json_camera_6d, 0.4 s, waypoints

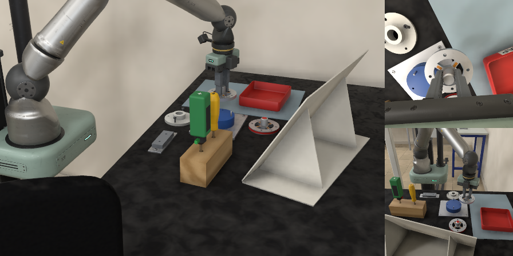R 93 -124 1688, 1 90 44, 66 -33 67, 21. Camera 1441, 0 -90 -44
{"arm": {"position": [0.093, -0.124, 1.688], "rotation": [-0.749, -0.288, 0.596, 0.662, -0.333, 0.671], "gripper": 0.021}}

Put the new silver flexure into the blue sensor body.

{"arm": {"position": [0.084, -0.095, 1.622], "rotation": [-0.897, -0.190, 0.400, 0.443, -0.391, 0.807], "gripper": 0.001}}
